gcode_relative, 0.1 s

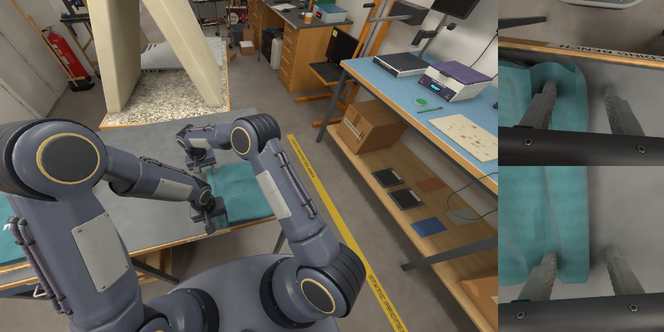R 559 31 838, 0 -11 -99, -1 99 -11, 51. L 340 30 838, 0 -12 -99, -1 99 -12, 50. Base. Head -15 52. Camera 46 -19 1511, 59 -16 -79, -26 -97 0

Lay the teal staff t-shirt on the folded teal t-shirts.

T1 G91 G1 X0.0 Y-1.2 Z0.1 A-0.2 B-0.2 C0.0 S42.1
T2 G91 G1 X0.0 Y-1.0 Z-0.3 A-0.3 B0.1 C0.0 S44.1
